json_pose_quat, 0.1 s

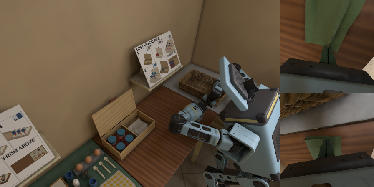R 410 -154 26, 27 0 -96, -96 -1 -27, 2. L 417 78 27, 27 0 -96, -96 -1 -27, 2. Base. Camera 84 1054 1141, 51 -57 -65, -75 -67 0
{"right": {"position": [0.410, -0.154, 0.026], "rotation": [0.098, -0.703, 0.698, -0.098], "gripper": 0.002}, "left": {"position": [0.417, 0.078, 0.027], "rotation": [0.098, -0.704, 0.696, -0.098], "gripper": 0.002}, "base": [0.000, 0.000, 0.000]}

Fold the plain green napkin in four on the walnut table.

{"right": {"position": [0.409, -0.154, 0.025], "gripper": 0.000}, "left": {"position": [0.416, 0.079, 0.026], "gripper": 0.000}, "base": [0.000, 0.000, -0.001]}
